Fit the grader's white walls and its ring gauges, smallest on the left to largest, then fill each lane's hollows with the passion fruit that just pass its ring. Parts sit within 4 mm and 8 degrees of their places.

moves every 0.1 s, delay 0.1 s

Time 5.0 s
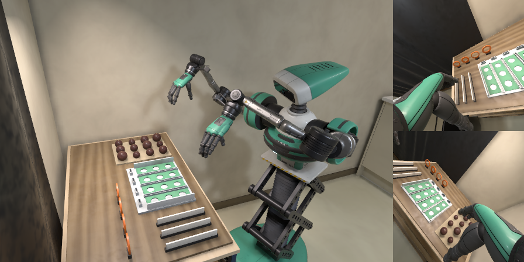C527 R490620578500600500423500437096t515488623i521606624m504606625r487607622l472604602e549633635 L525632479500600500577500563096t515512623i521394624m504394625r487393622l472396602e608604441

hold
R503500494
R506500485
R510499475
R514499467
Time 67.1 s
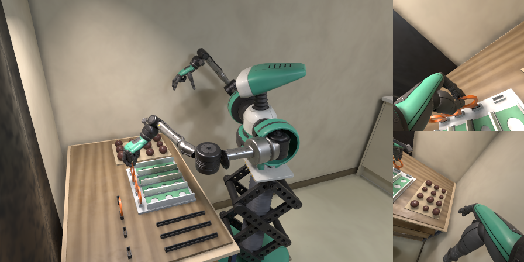C527 R491620630500600500401500489096t515488623i523606624m506606625r490540567l479539560e569629663 L436670504493599492587510549001t515462625i524448626m506446625r490457556l478458551e519632458

hold
Lt506477491i497507497
hold
L500500500501498498500
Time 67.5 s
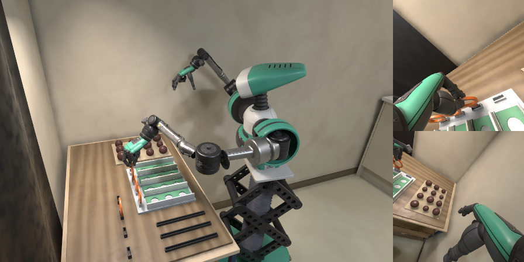C527 R491620629500600500401500489096t515488623i523606624m506606625r490540567l479539560e569629663 L436670504493599492587510549001t514463625i524450626m505445625r490457556l478458551e519632458

L499499499503496496500
L498500500504497496500
L499503500
L500505500
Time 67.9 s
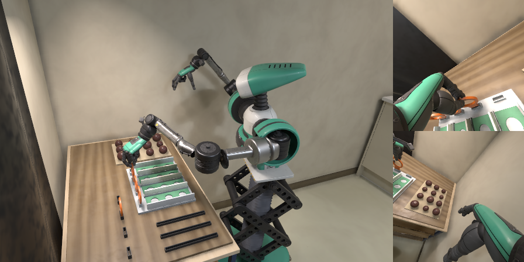C527 R491620629500600500401500489096t515488623i523606624m506606625r490540567l479539560e569629663 L435671504498600495585504552001t514463625i523449626m505445625r490457556l478458551e518631459

L500505499
L500505500
L500505500
L500504500
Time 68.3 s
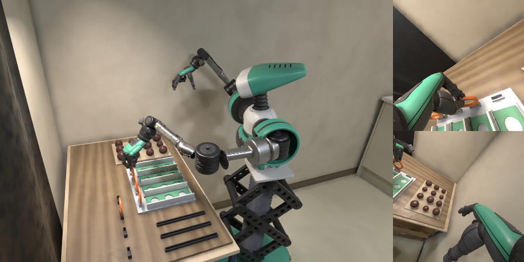C527 R491620629500600500401500489096t515488623i523606624m506606625r490540567l479539560e569629663 L435673504498600496585504552001t514463625i523449626m505445625r490457556l478458551e518633459

L500504500
L501505500
L501505500
L500504500
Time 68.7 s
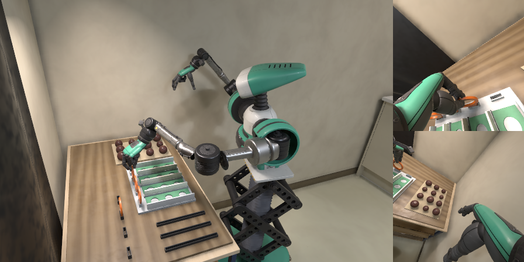C527 R491620629500600500401500489096t515488623i523606624m506606625r490540567l479539560e569629663 L435675504498600496585504552001t514463625i523449626m505445625r490457556l478458551e518634459

L500504500
hold
hold
hold
hold
